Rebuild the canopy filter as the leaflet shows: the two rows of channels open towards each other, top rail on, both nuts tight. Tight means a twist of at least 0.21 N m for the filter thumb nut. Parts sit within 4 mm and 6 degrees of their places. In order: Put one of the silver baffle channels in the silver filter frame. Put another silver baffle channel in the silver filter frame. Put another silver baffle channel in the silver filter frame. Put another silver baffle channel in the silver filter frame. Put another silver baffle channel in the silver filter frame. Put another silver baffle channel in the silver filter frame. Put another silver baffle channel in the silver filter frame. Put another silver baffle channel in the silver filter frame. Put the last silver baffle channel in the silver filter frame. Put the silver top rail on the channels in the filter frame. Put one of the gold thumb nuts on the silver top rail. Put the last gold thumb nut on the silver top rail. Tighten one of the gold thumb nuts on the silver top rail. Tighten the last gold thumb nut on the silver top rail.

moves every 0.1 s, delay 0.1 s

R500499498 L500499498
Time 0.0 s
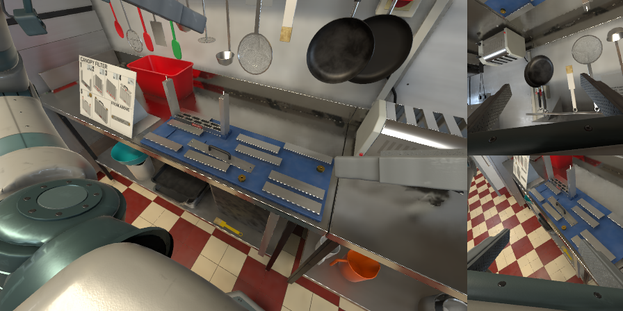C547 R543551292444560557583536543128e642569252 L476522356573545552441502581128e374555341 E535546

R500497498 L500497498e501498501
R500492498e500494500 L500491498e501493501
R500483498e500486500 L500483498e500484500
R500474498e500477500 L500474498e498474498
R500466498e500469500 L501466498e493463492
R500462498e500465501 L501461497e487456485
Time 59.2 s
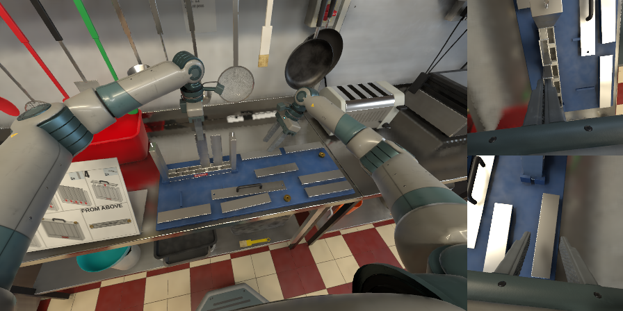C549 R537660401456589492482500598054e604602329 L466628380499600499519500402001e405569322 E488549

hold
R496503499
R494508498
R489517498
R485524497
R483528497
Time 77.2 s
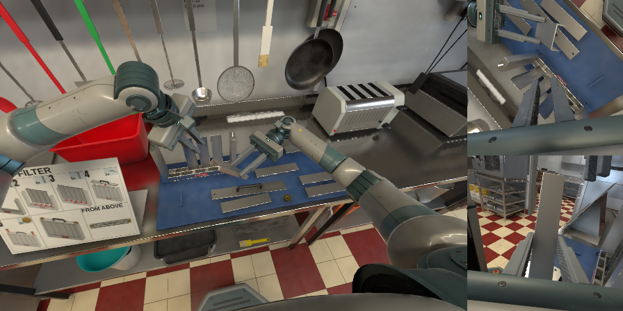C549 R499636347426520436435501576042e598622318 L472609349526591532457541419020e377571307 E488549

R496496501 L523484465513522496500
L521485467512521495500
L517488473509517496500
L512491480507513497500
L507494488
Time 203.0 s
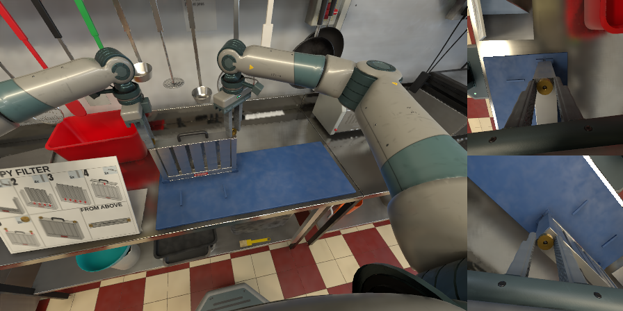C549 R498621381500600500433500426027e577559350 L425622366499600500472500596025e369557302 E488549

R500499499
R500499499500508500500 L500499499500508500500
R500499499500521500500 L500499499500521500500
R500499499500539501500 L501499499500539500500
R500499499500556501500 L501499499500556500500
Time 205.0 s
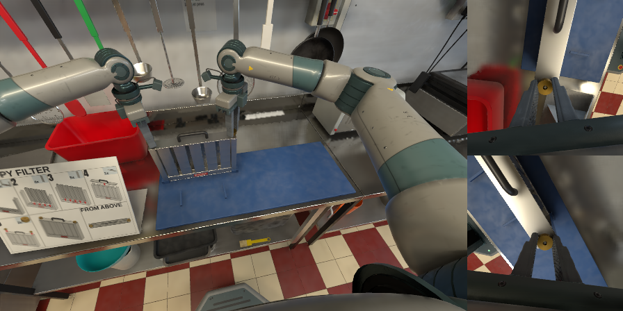C549 R497622381500600500556500583027e577563350 L425622366501600500541499409025e369556302 E488549

R502498498500577499500 L498498498501577500500
R502498498500577499500 L498498499501577500500e502499502
R502498497500576499500 L498498499501576500500
R502498497500576499500 L498498499501576500500
R501498497500576499500 L498498500501576500500
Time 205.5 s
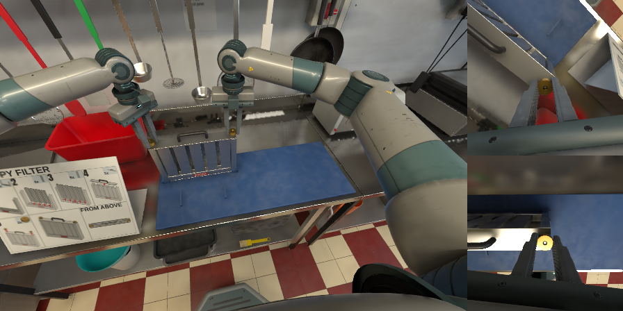C549 R498622381500600500600500494027e577564350 L425622366500600499442499418025e369556302 E488549

R501498497500577499500 L498498500501576500500e502499502
R501498497500577500500 L498498500501576500500
R500498497500572500500 L498498500501572500500
R500498498500563500500 L499498500501564500500
R500498498499547500500 L499498500500548500500
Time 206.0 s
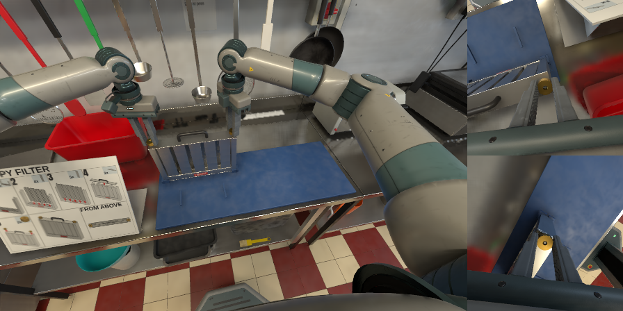C549 R498621381500600500546500411027e576567350 L425621366499600499400500507025e369556302 E488549

R500498498500528500500 L499498500500529499500
hold
hold
hold
hold
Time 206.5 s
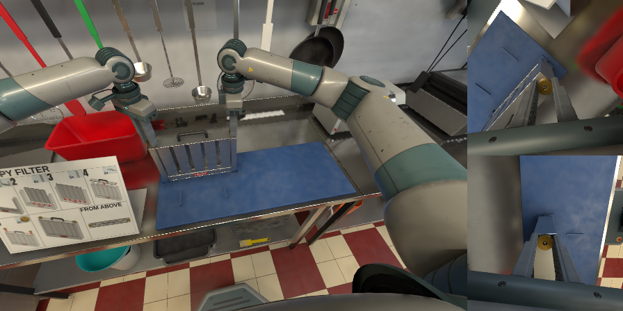C549 R498621381500600500506500400027e576567350 L425621366499600499412500548025e369556302 E488549

R500498498500500500500
R500498498500500500515 L500498500501500500514
R500498498500500500509 L500498500501500500511
hold
hold
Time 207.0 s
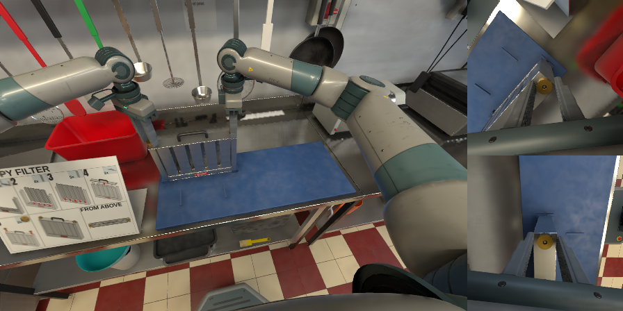C549 R498621381500600500506500400036e576567350 L425621367499600500413499549036e369556302 E488549

R501499499500492500500 L501499498500492499500
R501499499500478500500 L501499498500478500500e502498502
R501499499500461500500 L501499498500460500500
R501499499500444500500e498493501 L500499499500444500500
R501499499500433500500 L500499499500433500500
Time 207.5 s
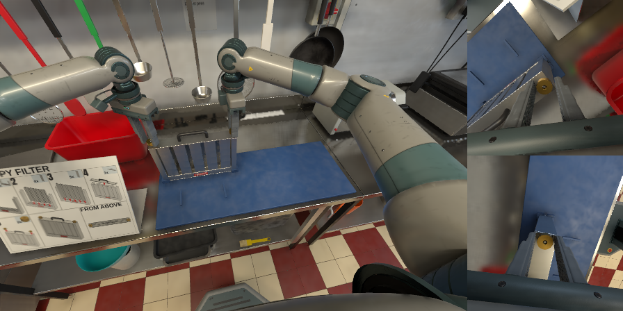C549 R498621381500600500530500405036e576567350 L425621366500600500403500525036e369555302 E488549

R500499499500427500500 L500499499500427500500
R500499498500425500500 L501499499500425500500
R500499498500424500500 L501499499500424500500e502501502
R501499499500424500500 L501499499500424500500
R501499499500424500500 L501499498500423500500
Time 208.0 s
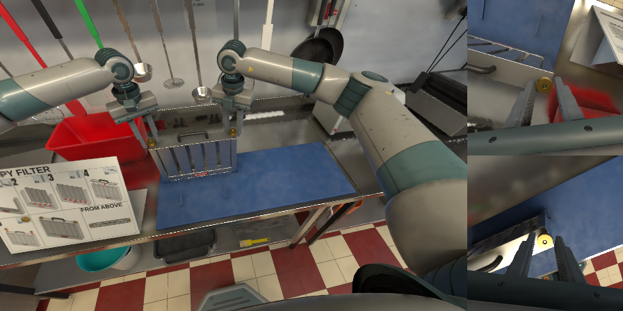C549 R498621381500600500596500473036e577565350 L425622367500600499426500433036e369556302 E488549

R501498499500424500500 L501498499500423500500
R500499499500423500500 L501498499500423500500
R500499498500423500500 L500499499500424500500e502500502
R500499499500423500500 L500499499500424500500
R500499499499424500500 L500499498500424500500
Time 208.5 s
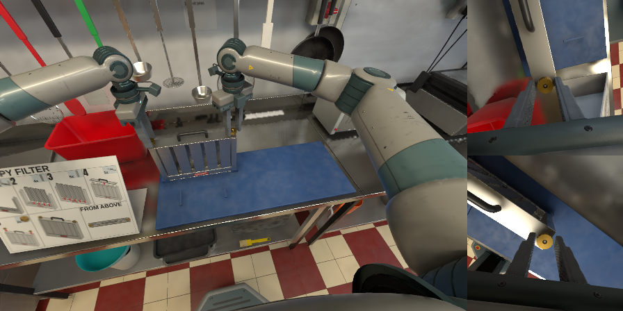C549 R498621381501600500572499569036e577563350 L425621367501600500520500402036e369556302 E488549

R501499499499424500500 L501499499500424500500
R501499499500424500500 L501499499500423500500
R501499499500424500500e499494500 L501499499500423500500e503500504
R501499499500423500500 L500499499500423500500
R500499499500423500500 L500499498500424500500
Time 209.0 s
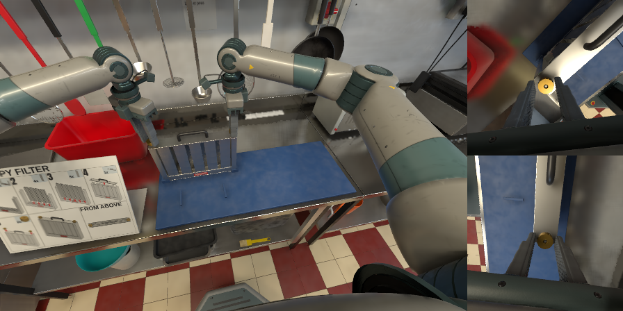C549 R498621381501600500478500597036e577562350 L425621367500600501595500468036e369557302 E488549

R500499498500423500500 L500500498500424500500
R500499498500424500500 L500500498500424500500e503501503
R501499498500424500500 L501499499500424500500
R501499499500424500500 L501498499500423500500
R501498499500424500500e496496501 L501498499500423499500
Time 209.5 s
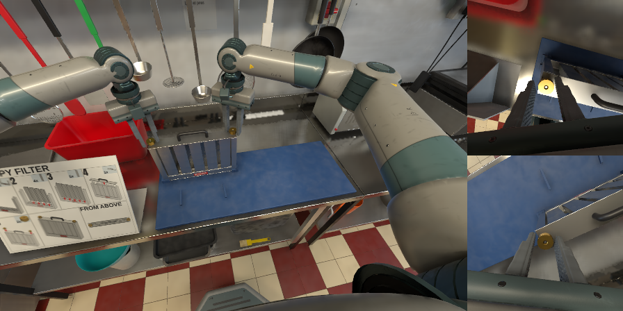C549 R498620381500600500405500530036e577559350 L425621367499600500576500565036e369556302 E488549

R500499499500424500500 L500498499500423500500
R500499499500428500500 L500499498500428500500
R500500498500436500500 L500500498500437500500
R500499499500452500500 L501500498500453500500
R501499499500471500500 L501499499501471500500
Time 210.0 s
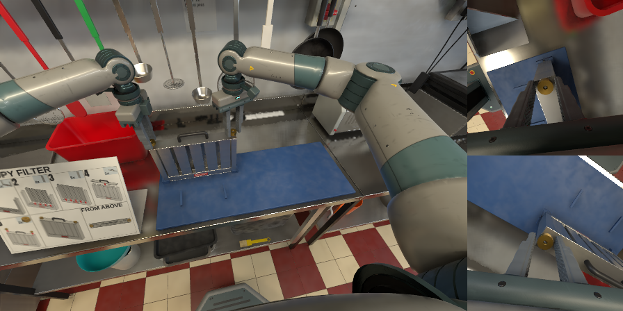C549 R498622381500600500421500438036e578560350 L424622366499600500490500599036e369558302 E488549

hold
hold
R500499499501499500464 L500499499500499500464
R500499499 L500499499
hold
